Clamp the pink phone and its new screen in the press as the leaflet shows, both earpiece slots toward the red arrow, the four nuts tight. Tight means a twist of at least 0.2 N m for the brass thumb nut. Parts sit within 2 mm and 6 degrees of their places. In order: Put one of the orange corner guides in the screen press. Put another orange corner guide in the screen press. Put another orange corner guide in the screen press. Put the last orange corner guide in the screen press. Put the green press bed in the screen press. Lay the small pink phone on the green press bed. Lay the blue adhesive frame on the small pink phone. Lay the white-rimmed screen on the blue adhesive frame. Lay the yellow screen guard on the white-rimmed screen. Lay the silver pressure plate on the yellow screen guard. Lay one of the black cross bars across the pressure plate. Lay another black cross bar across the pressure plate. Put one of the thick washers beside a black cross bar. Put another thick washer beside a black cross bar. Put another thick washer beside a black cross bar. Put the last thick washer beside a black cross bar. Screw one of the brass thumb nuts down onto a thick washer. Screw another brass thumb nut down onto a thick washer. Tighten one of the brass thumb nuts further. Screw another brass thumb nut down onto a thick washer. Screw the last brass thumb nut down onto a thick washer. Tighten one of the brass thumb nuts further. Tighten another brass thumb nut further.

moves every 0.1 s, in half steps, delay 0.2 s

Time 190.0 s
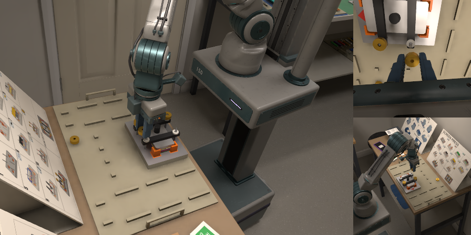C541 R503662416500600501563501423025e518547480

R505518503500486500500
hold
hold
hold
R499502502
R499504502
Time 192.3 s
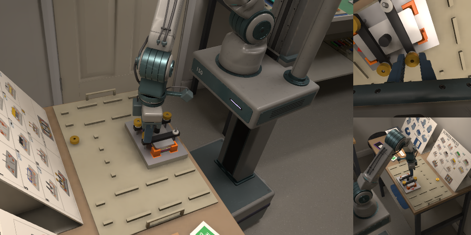C541 R505669418499600500505500400025e522546475

R501506503501614498500
R502506504500614500500
R502506504500614500500
R502506504501614498500
R504506505501614498500
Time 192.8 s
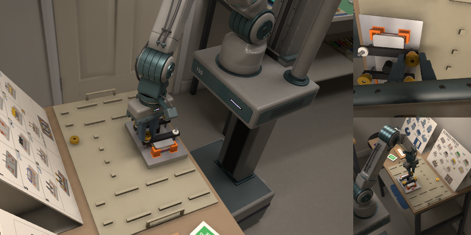C541 R505668418499600500416499446025e530543468

R504506505501614498500
R504508505501612498500
R504508505503612499500
R504508505501614498500
R505508506501614498500
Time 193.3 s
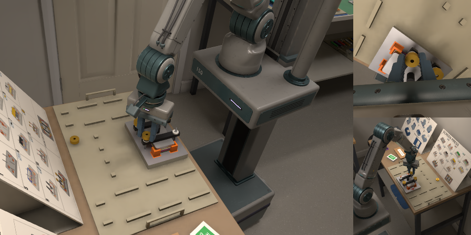C541 R505668417499600500411499546025e538542462

R507508505501614498500
R507508505501614498500
R507508505501614498500
R507508505501614498500
R507508505501614498500e536514464
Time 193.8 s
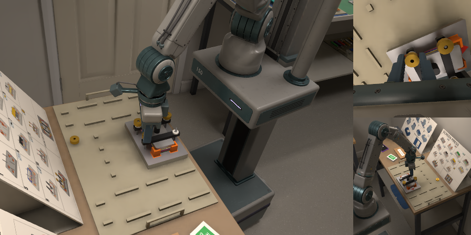C541 R504668418499600500495500600025e546543455

R507508505501614498500e536514464
R507508505503614499500
R507508505501612498500
R507508505501612498500
R507508505503614499500
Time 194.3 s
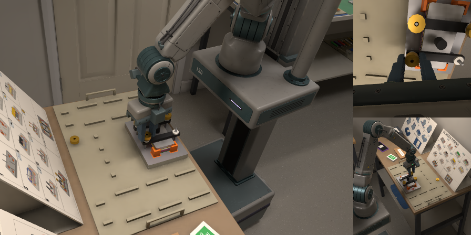C541 R504668418499600500584501554025e555545448

R507508505503614499500
R507508505501614498500
R507508505500606500500
R507508505503568499500
hold
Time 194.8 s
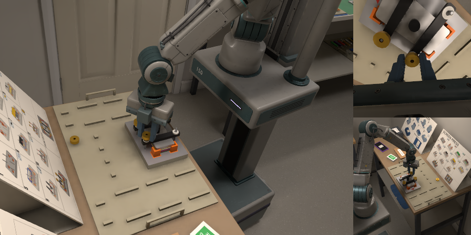C541 R504668418499600500589500455025e564549440

hold
hold
R503508502501490498510
R502506501501472498507
R500506500501438498500
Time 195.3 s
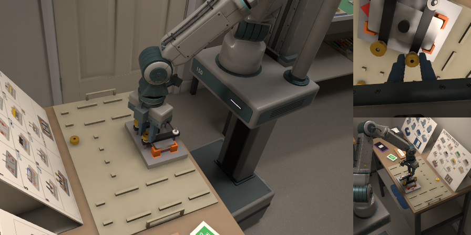C541 R504668418499600500579501439025e566551438

R498500499501406498500
R500498500500392500500
R500498500498390499500
R500498500499390497500
R498498499501390498500
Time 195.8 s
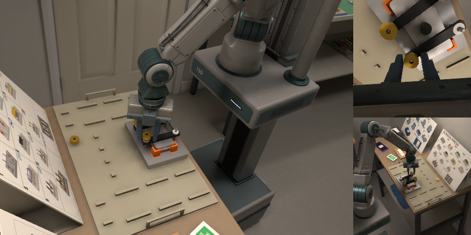C541 R505669418499600501600501507032e561548442

R498500499500388500500
R500500500498388499500
R499500502499390497500
R499498502501390498500
R500500500500390500500
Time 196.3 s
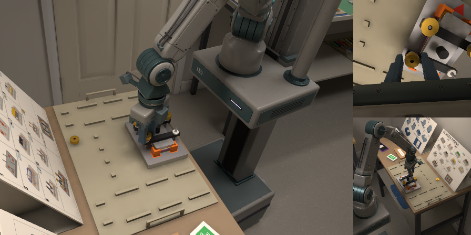C541 R505669418500600500544500590032e552545450

R500500500498390499500
R500498500499390497500
R500498500501390498500
R500500500500390500500
R500500500500390500500
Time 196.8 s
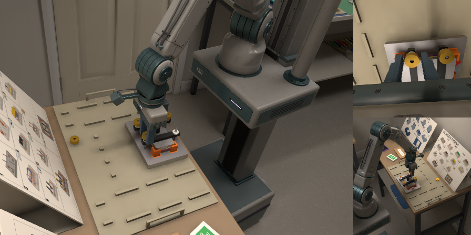C541 R505669418500600501445499584032e543543457

R499500502500390500500
R498500499500390500500
R500500500501390498500
R500500500501390498500
R499498502498390499500e475504522
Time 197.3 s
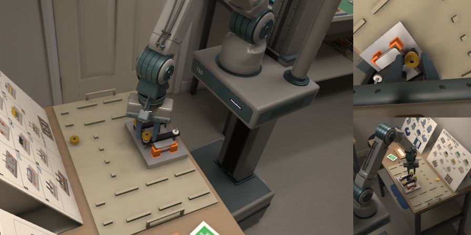C541 R505669418499600501400499496032e536543463

R497498501498388499500
R498498499500388500500
R498500499500390500500
R500500500500390500500
R500500500500390500500
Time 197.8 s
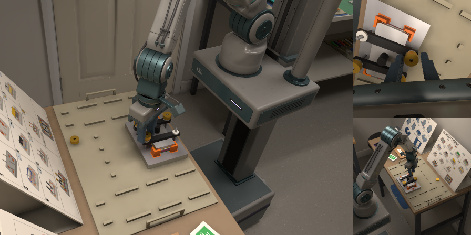C541 R504669418500600501453501412032e528544470

R500500500500390500500
R500500500500398500500
R500500500500436500500
R500500500500484500468
R500500500498542499500
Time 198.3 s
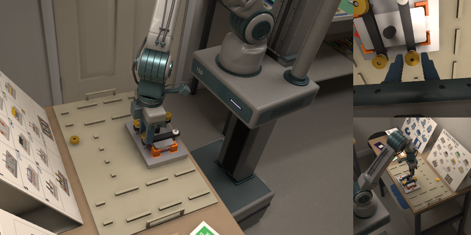C541 R505669418499600501547501411032e519547476

R499500502498590499500
R502500501500610500500
R502500501500612500500
R503500499500612500500
R501502498500612500500
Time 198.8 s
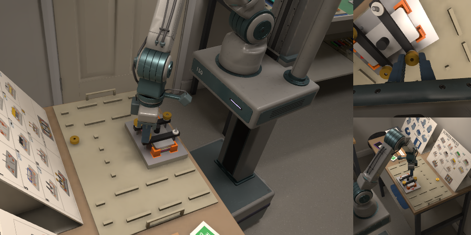C541 R504669418500600500488500401023e523546474

R501502498500612500500
R501502498500612500500
R501502498500612500500
R499502497500612500500
R499502497500612500500
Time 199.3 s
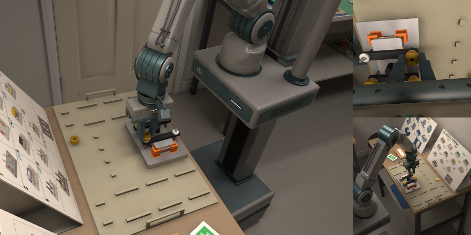C541 R505669418500600501408500461023e531543467

R499502497500612500500
R498502496500612500500
R498502496502612501500
R498502496502612501500
R497504498501612503500
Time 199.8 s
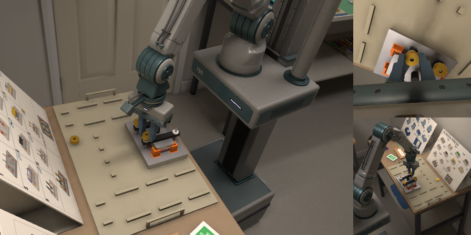C541 R505669418500600501420500560023e539542461

R497504498501612503500
R497504498501612503500
R497504501501612503500
R497504501501612503500
R497504501502612501500
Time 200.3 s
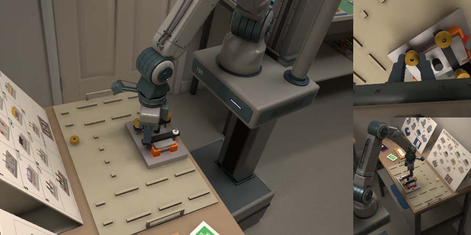C541 R505668418500600500512500599023e547543454

R498504503502612501500e535514466
R498504503502612501500
R499504504502612501500
R499504504502612501500
R501504506502612501500
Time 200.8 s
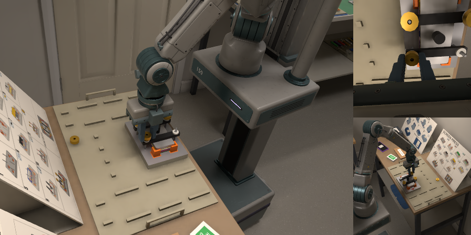C541 R505668417500600500592500539023e556546446

R501504506503612502500
R503504507503606502500
R504504505503566499500
R504504505503524499500
hold
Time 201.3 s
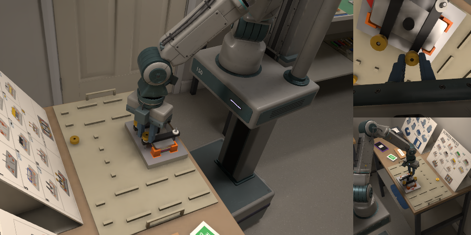C541 R504668417499600500583500445023e565551439

hold
R504506505501486498510
R504506505501470498509
R502506504503436499500
R502500501501406498500
